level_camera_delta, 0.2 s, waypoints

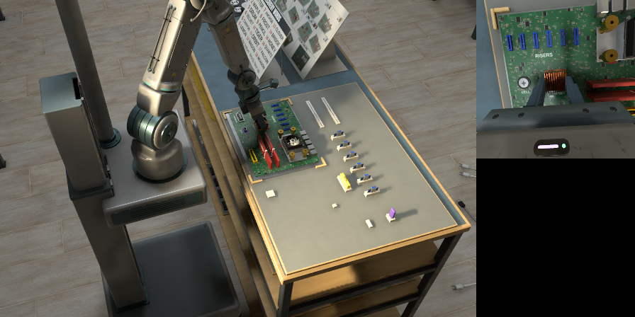R 70 1206 1232, 29 95 9, 30 0 -95, 35. Base. Camera 1257, 0 75 66, 100 1 0

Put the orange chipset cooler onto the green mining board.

R500504500500500500491 B500500500
